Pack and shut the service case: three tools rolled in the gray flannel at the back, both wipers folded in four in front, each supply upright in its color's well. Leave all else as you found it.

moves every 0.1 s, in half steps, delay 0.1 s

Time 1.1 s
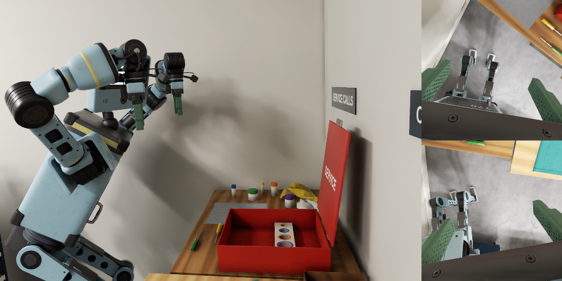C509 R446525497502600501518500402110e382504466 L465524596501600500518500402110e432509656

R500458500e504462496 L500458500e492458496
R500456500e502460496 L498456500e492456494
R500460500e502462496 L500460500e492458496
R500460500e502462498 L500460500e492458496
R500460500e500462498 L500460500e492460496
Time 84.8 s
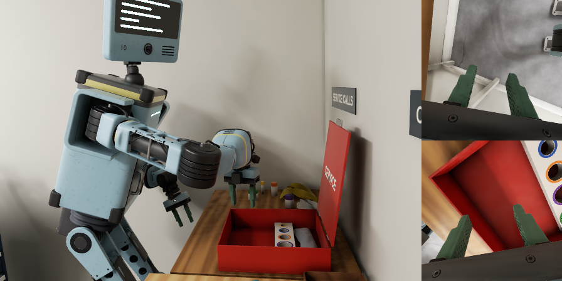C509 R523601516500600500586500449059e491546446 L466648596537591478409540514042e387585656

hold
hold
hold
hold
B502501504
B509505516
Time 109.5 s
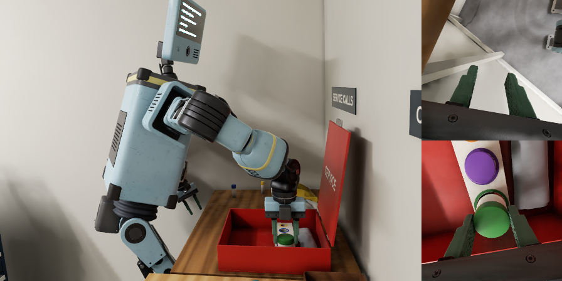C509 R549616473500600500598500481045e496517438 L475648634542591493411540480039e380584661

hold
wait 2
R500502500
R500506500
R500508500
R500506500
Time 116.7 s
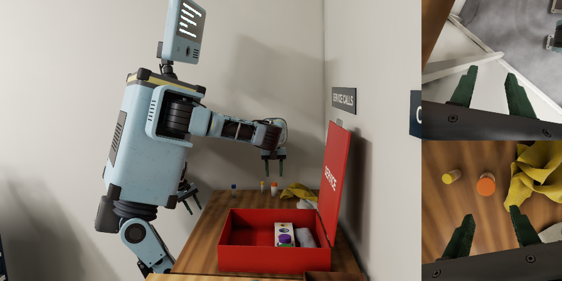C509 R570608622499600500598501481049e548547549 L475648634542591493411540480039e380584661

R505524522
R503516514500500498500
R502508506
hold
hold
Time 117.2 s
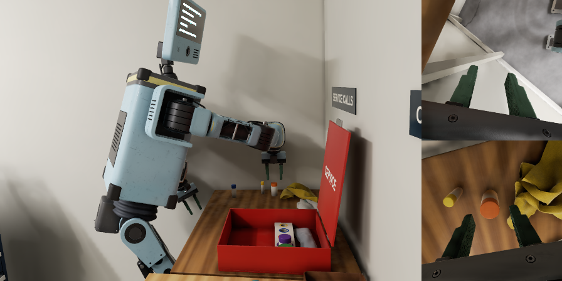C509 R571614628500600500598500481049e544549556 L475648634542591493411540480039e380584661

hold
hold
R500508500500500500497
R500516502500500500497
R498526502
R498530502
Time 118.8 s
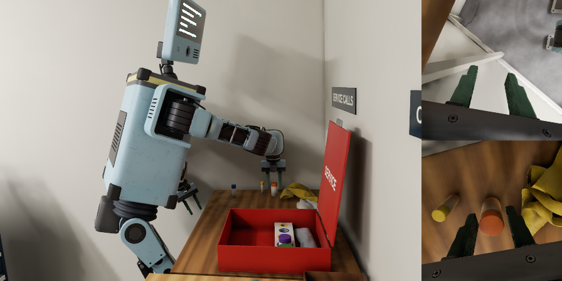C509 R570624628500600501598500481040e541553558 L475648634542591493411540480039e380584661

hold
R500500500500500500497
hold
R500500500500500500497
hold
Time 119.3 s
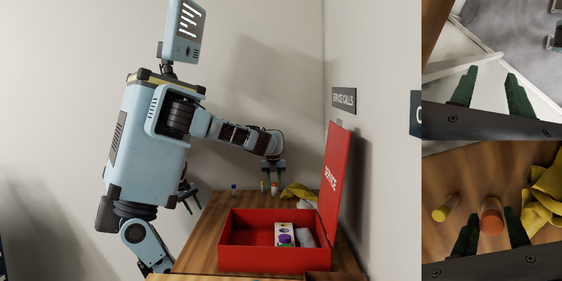C509 R570624628500600501598500481031e541553558 L475648634542591493411540480039e380584661

R500500500500500500497
hold
R500500500500500500497
hold
R500500500500500500497
R500500500500500500497
R500500500500500500497
R500500500500500500497
R500500500500500500497
R500500500500500500497
R500494500500500500497
R500484498500500500497e508486496
R500470494e515480489
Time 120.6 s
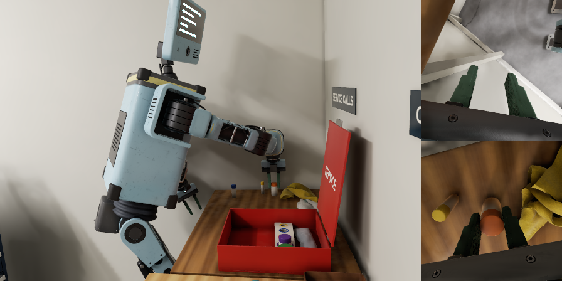C509 R570623628500600501598500481029e541553558 L475649634542591493411540480039e380584661

R499458490e519480479
R497450476
R498440462
R497440446
R494444436
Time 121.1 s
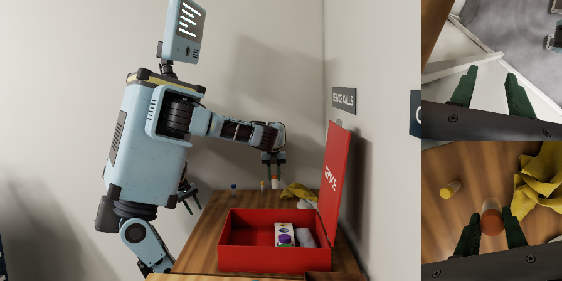C509 R570611623501600501598500481029e547548549 L475649634542591493411540480039e380584661

R492458423
R489472413498500502500
R487484403498500502497e517496403
R487490401e512494398
R486492399
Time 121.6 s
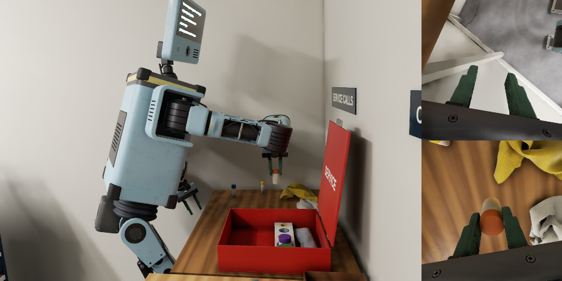C509 R568601602501600501598499481029e554546526 L475649634542591493411540480039e380584661

R485492401500500502497
R486494399
R488492399
R487490401
R487492401498500500497
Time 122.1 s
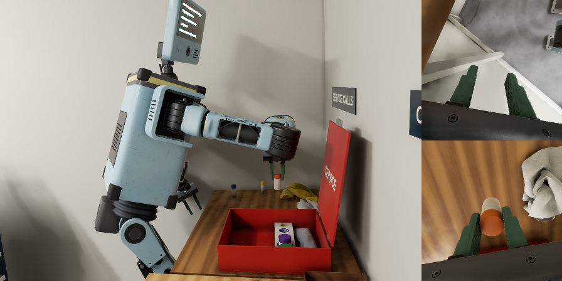C509 R565599575500600501598500481029e553544499 L475648634542590493411540480039e380585661

R485492401e467478408
R485492401500500502497
R487494403
R487498403
R485498401498500500497
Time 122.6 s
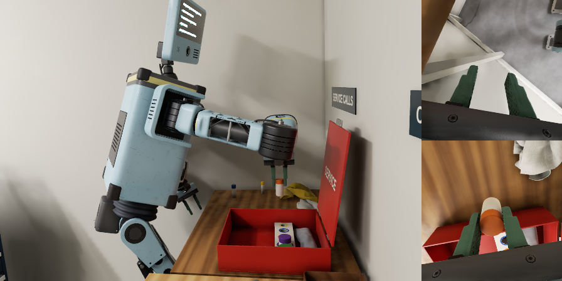C509 R561596548500600501598500481029e543540473 L475649634542591493411540480039e380584661

R485502401
R485502401500500500500
R485502403
R485506405
R487512411
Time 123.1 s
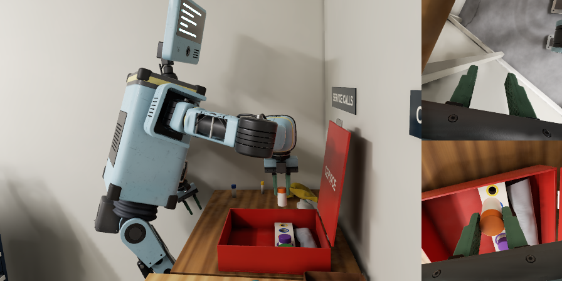C509 R557596522500600501598500481029e525532452 L475648634542590493411540480039e380584661

R490526425
R493540442
R496548462500500500497
R497548478
R499544490
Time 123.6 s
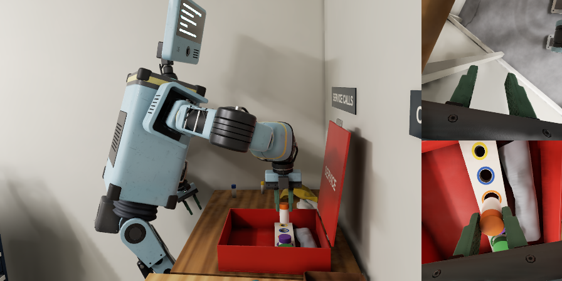C509 R555604503500600501598500481029e512526444 L475648634542591493411540480039e380584661

R500538498
R500526500
R500516502
R500508502
hold
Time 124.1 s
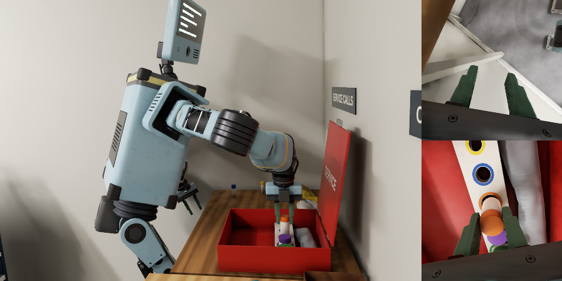C509 R555613502500600500598500481029e513528444 L475648634542591493411540480039e380584661

hold
hold
R498502500
R498506500
R498508500
R498508500
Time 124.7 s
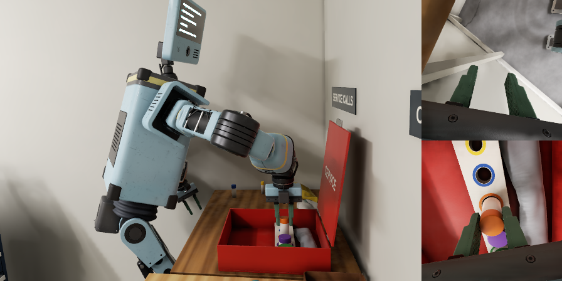C509 R554615502501600500598500481029e513529444 L475648634542591493411540480039e380584661

R498506500
R500506500
R500506500
R500506500
R500504500
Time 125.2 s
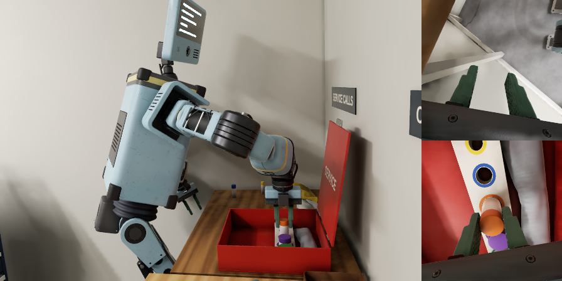C509 R554616502500600500598500481029e513529445 L475648634542591493411540480039e380584661

hold
hold
R500504500
R500510500
R500516500
R500518500
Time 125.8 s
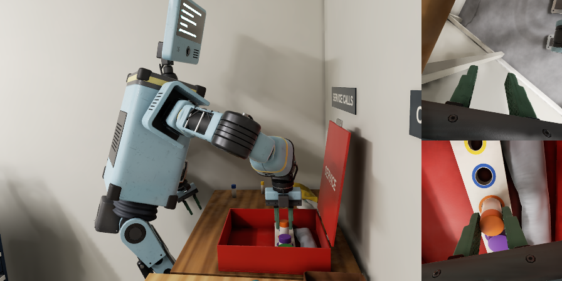C509 R554618502501600500598499481029e514530445 L475648634542591493411540480039e380584661

R500516500
R500510500
R500504500
hold
hold
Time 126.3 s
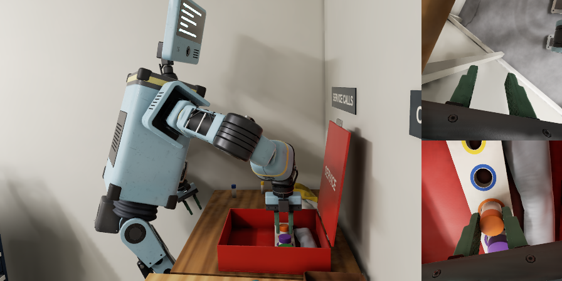C509 R554621502501600500598500481029e515531446 L475648634542591493411540480039e380584661

R500500500500500500514
hold
hold
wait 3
R500492500
R500482500
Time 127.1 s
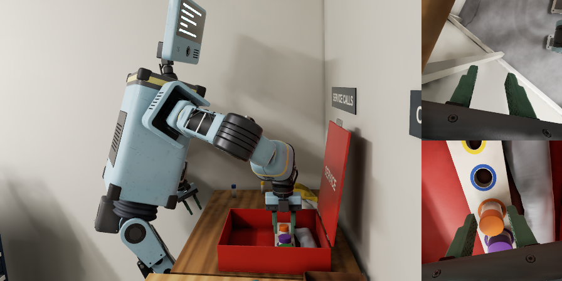C509 R554621502501600500598500481043e515531446 L475648634542591493411540480039e380584661

R500468502
R500456504
R499448518
R500446536
R501454558
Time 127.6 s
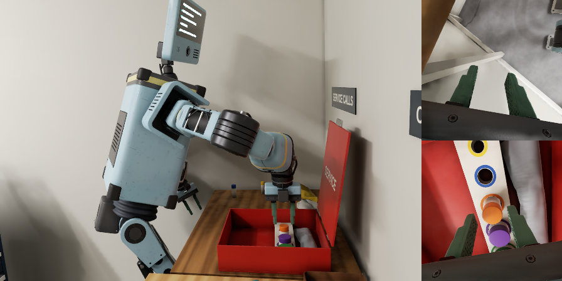C509 R554612504501600500598499481043e513528444 L475648634542591493411540480039e380584661

R502466576500500502497e550520531
R505480588
R509488597500500500497
R508494601
R508496601500500500497
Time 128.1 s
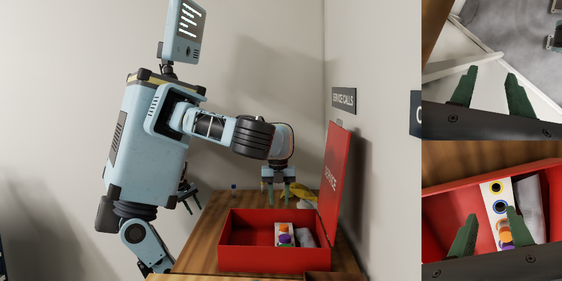C509 R555604524500600500598500481040e527535454 L475648634542591493411540480039e380585661

R508498601
R508498601e561524586
R506500601
R504500602
R500502602
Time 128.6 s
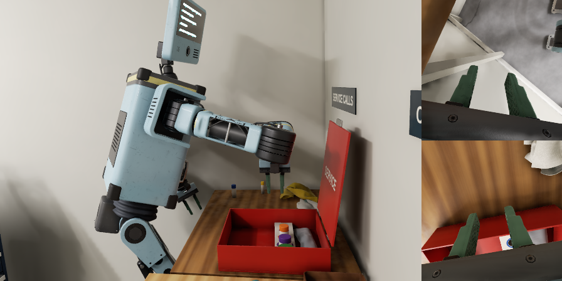C509 R557603552500600500598500481037e544543476 L475648634542590493411540480039e380584661

R502500602500500498500
R502502600
R500502600
R500502602e519504599
R502500602
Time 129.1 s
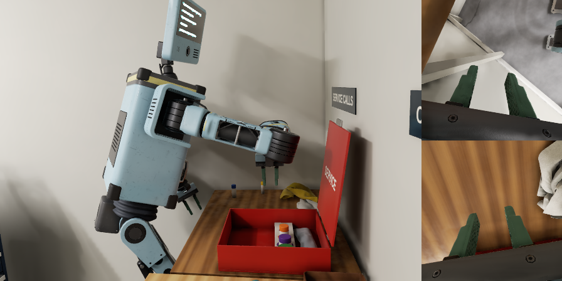C509 R557604579500600500598500481037e552548503 L475648634542591493411540480039e380584661

R502500602
R502502602
R500502602
R500502602
R503502598
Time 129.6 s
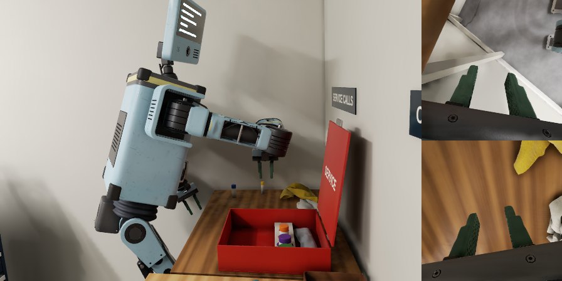C509 R557604607500600500598500481037e553549531 L475648634542591493411540480039e380584661

R503506592e475488593
R502512578
R501520562
R499530546
R498530534
